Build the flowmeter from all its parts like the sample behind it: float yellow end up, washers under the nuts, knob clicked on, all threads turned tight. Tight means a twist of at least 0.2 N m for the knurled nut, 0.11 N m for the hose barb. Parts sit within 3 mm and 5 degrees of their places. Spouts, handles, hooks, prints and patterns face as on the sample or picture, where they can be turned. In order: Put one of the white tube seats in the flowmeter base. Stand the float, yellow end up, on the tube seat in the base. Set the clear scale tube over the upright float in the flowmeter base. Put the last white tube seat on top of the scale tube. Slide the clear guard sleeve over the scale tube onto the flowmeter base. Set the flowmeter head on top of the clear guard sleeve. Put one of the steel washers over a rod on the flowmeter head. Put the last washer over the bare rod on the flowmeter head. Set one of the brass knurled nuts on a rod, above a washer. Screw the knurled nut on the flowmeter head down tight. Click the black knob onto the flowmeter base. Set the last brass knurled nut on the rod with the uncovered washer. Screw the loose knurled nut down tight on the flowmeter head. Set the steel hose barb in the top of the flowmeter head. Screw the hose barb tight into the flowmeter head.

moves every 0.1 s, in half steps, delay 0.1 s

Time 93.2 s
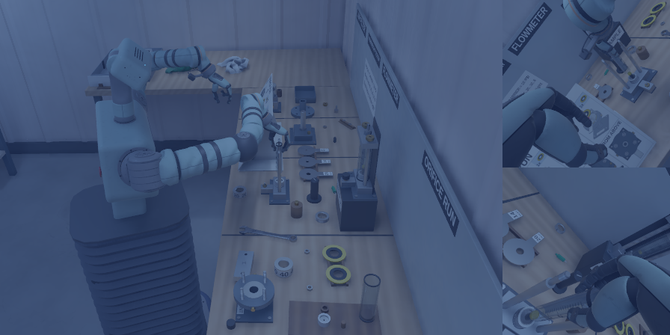C535 R516740622499600490599500485017t513524604i520553605m505554605e486696554 L463712669500600500402500521017t512481604i512441605m506463562e377686706

L496496497
hold
R499496494 L497496495
L497496493
hold
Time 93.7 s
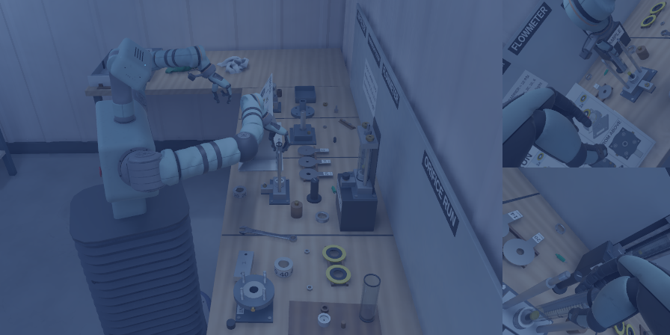C535 R516740622499600491599500486017t512524604i520553605m506554606e486696554 L463712669500600500402500521017t512481604i512441605m506463562e377686706

hold
hold
R496500497498504500500t502511497
R496502497496506497500
R498504498494506497500
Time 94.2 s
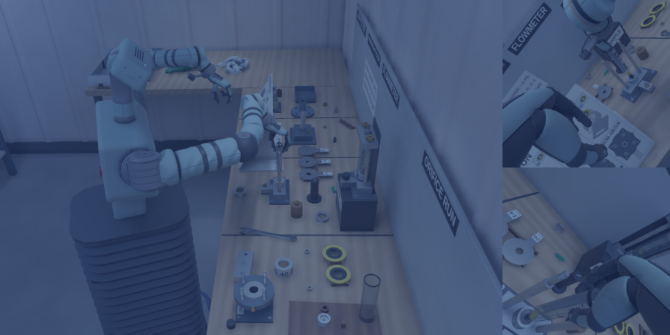C535 R516740622499599490599499484017t512524604i520553605m506554606e486696555 L463712669500600500402500521017t512481604i512441605m506463562e377686706

R498506498
R498506498498502500500
R498504498
R496502497
hold
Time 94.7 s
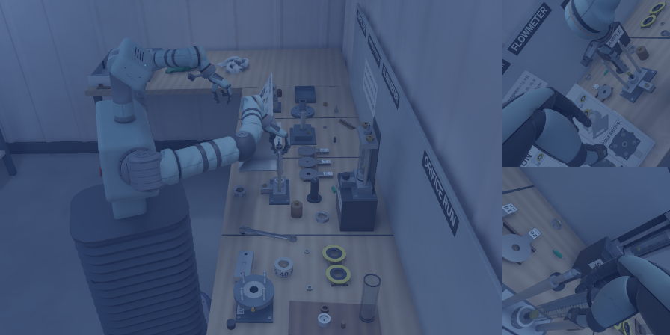C535 R516742622500599487598498481017t512524604i520553605m506554606e484696557 L463712669500600500402500521017t512481604i512441605m506463562e377686706

R499496496
hold
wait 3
R496498499
hold
R498498498
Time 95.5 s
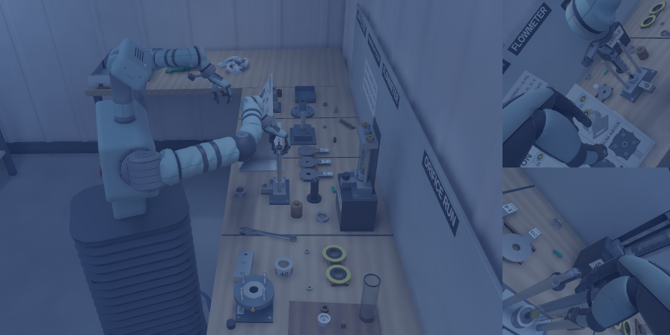C535 R516743622500599487598498481017t512524604i520553605m506554606e484697557 L463712669500600500402500521017t512481604i512441605m506463562e377686706

hold
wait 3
R498498498
hold
R497498495
R497500495
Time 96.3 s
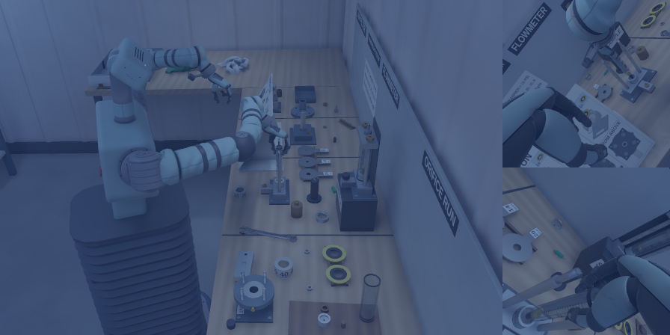C535 R516743622500599487598498481017t512524604i520553605m506554606e484697557 L463712669500600500402500521017t512481604i512441605m506463562e377686706

hold
R498498498t502511497m499493497
R498498498
hold
hold
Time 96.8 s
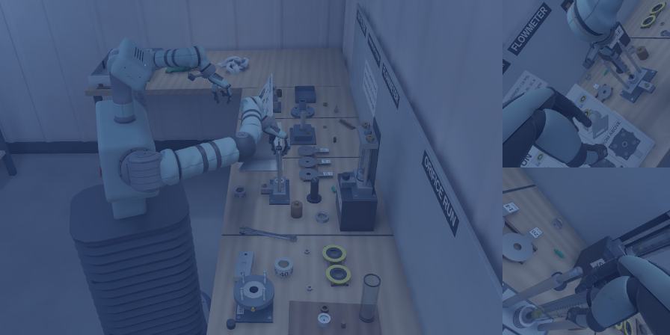C535 R516744622500599487598498481017t513524604i520553605m505554605e484697557 L463712669500600500402500521017t512481604i512441605m506463562e377686706

R499500496
R499504496
R498508498
R496512499
R496514499
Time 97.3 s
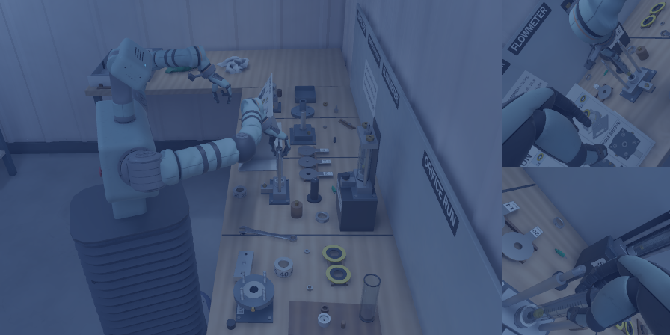C535 R516745622500599487598498481017t514524604i520553605m505554605e484698557 L463712669500600500402500521017t512481604i512441605m506463562e377686706

R498514498
R498510498
R496506497
R496502497
hold
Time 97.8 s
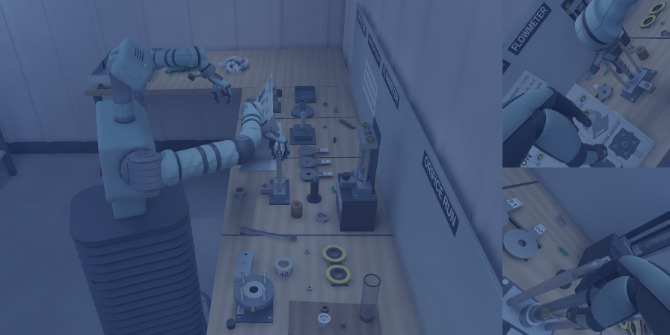C535 R516749623500599487598498481017t514524604i520553605m505554605e483700558 L463712669500600500402500521017t512481604i512441605m506463562e377686706

hold
R499496496502498500500t499511497
R501496496502496500500
R501498494504492501500
R499498494504490501500
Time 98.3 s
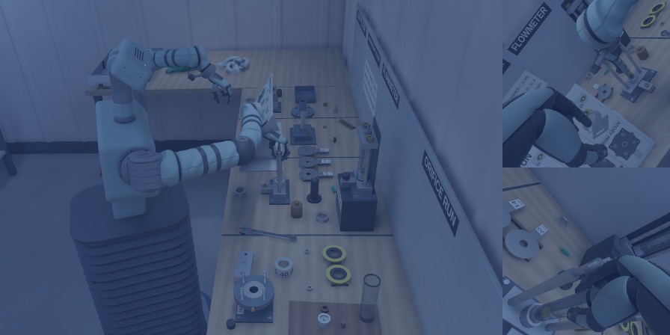C535 R516750623500599488599498484017t513524604i520553605m505554605e484701557 L463712669500600500402500521017t512481604i512441605m506463562e377686706

R499496494504492501500
hold
R499498496502498500500
R498500498
R498502498
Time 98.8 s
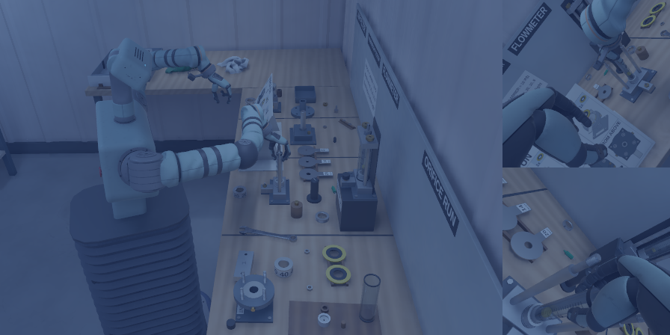C535 R516750622500600491599499489017t513524604i520553605m505554605e485701554 L463712669500600500402500521017t512481604i512441605m506463562e377686706

R498504498
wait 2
R499498496t500508498i500497499m500495498
Rt500503500i500499500m500498500
R498496498t500499500i500501500m500501500
R498494498t500499500i500502500
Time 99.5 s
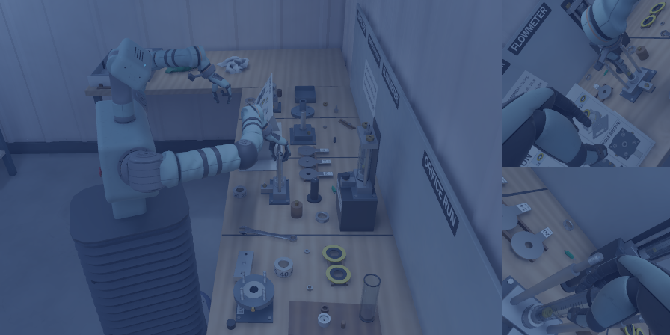C535 R516751622500600491599499489018t513523605i520553605m505554605e485702554 L463712669500600500402500521017t512481604i512441605m506463562e377686706

R497488495502500500500t500498500i500502500m500502500
R495476495506500501500t500498500i500503500m500503500
R495464495508500499500t500495500i500506500m500506500
R495456493511500498500t500495500i500507500m500506500
R495462493510500500500
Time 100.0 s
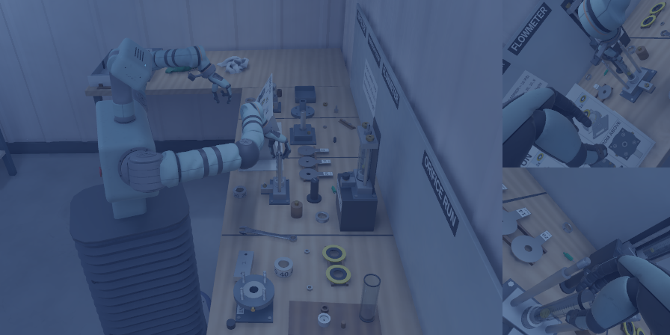C535 R516746622500600494599500489025t512520605i520557605m505558605e487700552 L463712669500600500402500521017t512481604i512441605m506463562e377686706

R497472495506500501500
R498484498502500500500
hold
Rm501500500
hold
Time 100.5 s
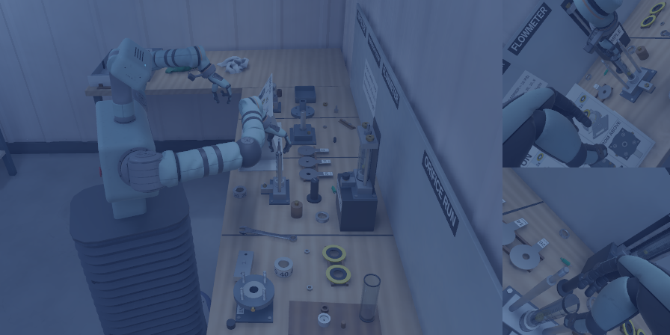C535 R515740622500600499599500489033t512516605i520562605m505562605e488697549 L463712669500600500402500521017t512481604i512441605m506463562e377686706

Rt500505500i500497500m500497500
Rt500511500i500492500m500491500
Rt500513500i500488500m500487500
Rt500510500i500488500m500489500
Rt501513496i499494498m500494497
Rt500502500i500498500m500498500
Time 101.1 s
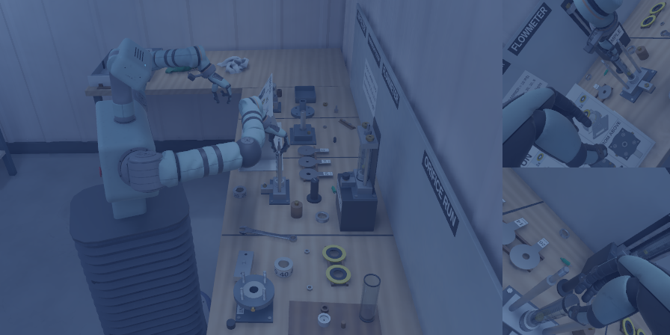C535 R515741622500600499599500489011t512528605i520552605m506551606e488697549 L463712669500600500402500521017t512481604i512441605m506463562e377686706

Rt501507497i499496499m500496498
R496502497t503521490i498488496m499488495
R494506499t500498500i500499500m499500500
R496510499t501510496i499495498m499495498
R498512498t499491503i501502501m501504502
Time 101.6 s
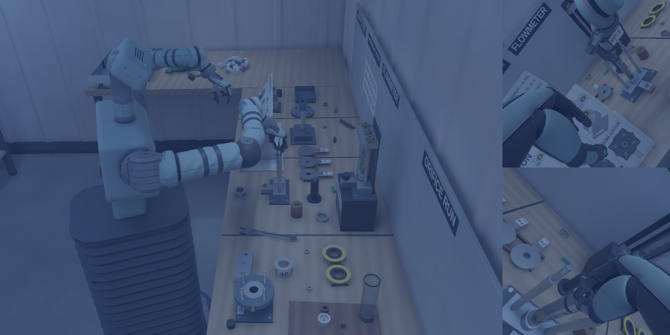C535 R515742622500600499599500489000t513539601i519545604m505544603e488698549 L463712669500600500402500521017t512481604i512441605m506463562e377686706

R498514498t500496502i500502501m501502501
R498516498t500493503i501504502m501504502
R499516496
R499518496t500496501i501505502m500504502
Rt500495502i501507503
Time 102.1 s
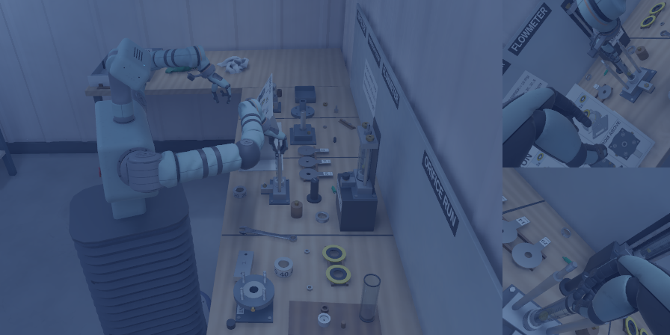C535 R515743622501600500599499489000t513534604i519544604m505545603e488699549 L463712668500600500402500521017t512481604i512441605m506463562e377686706

Rt500495501i501508503m500505503
R498518498500500502500t500494502i502509504
Ri502511504m501506504
Rt500493502i502512504
R498518498500502502500i502513504m501507504
R500518498500504502500t500492501i502514504m501508504
